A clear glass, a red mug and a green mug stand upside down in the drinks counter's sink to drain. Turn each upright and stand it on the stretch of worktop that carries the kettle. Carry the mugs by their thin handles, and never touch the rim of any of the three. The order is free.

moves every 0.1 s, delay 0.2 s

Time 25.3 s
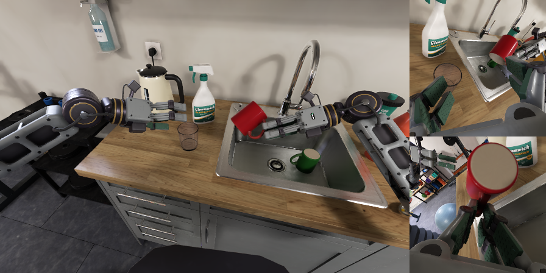C542 R549588357410543513543574552014e626605261 L476576359579543544561434456098e358580270

R472469496493509515500e488513500 L506477491491500487500
R472469496493509515500 L506478492491500487500
R473471497493509516500 L506478492491500487500
R474471497493509516500 L507479492491500487500
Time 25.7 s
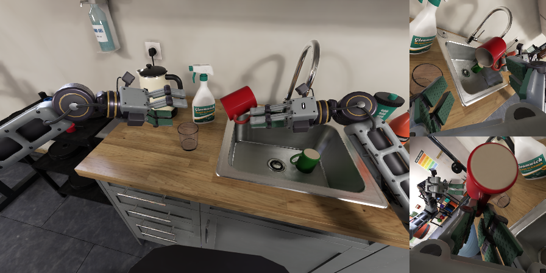C542 R536575356406525523532588536014e623609260 L479567356586533540547418468098e358580270

R475471497492508515500 L507479493492500487500
R475472497492508515500 L507480493492500487500
R476474497493509515500 L507480493492500488500
R479476497494508513500 L506482493493501489500
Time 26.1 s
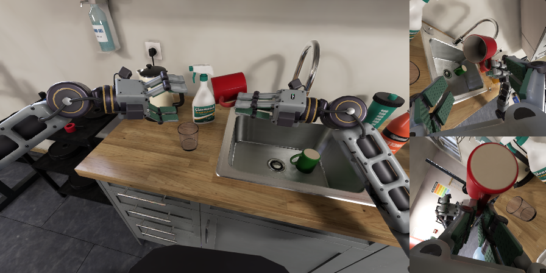C542 R524563355406507534515597520014e619612261 L482558353591521536529406480098e359583270

R482479497495506511500 L505485494494501490500
R487484498497505509500 L504489495495500493500
R492488498498503506500 L503492496497500495500
R496493498499501503500 L502495497
